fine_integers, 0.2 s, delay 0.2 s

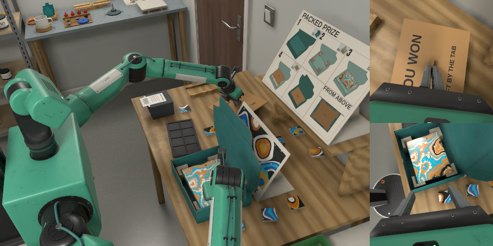R 515 -145 157, 11 51 -85, 99 -14 4, 80. L 842 409 57, 43 18 -89, 38 -92 -1, 5. Base. Camera 231 -825 1020, 21 76 -62, 94 -33 -7
51497,-14542,15745,-20650,-18131,-6216,8008,84211,40889,5731,-28998,-5752,-7108,484,0,0,0

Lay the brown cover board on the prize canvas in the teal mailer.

51441,-14531,15788,-20655,-18134,-6231,8008,76428,41122,8729,-29605,-2284,-5453,0,-5,0,0
